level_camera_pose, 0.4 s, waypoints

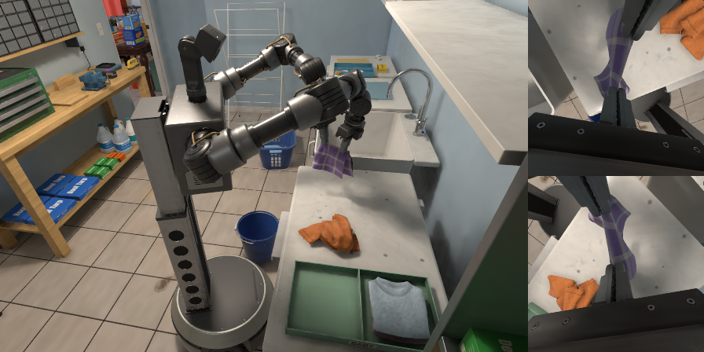R 282 638 1046, -14 98 15, 74 0 67, 3. L 221 639 1112, 14 98 -16, -73 0 -68, 2. Base. Camera 1713, -3 58 81, 100 4 0
R571659511486598515574500567003 L555660528514598484427500432002 B500500500

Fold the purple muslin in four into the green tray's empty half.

R571660511486598515574500567004 L555660528514598485427500432000 B500500428
